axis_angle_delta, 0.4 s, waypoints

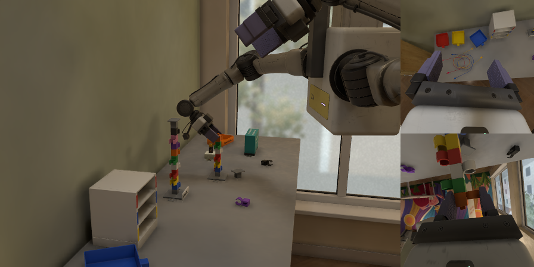R 371 -517 178, -74 17 -65, -23 -97 0, 47. L 325 388 608, 76 -16 -63, -40 -88 -26, 94. Base. Camera 419 1217 643, 1 -97 -25, -100 -1 0

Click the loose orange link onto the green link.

right position: 0.0 0.0 0.1; rotation: 0.70 0.71 0.07 0.9; gripper: 6.0
left position: 0.0 0.0 0.0
base: 0.0 0.0 0.0
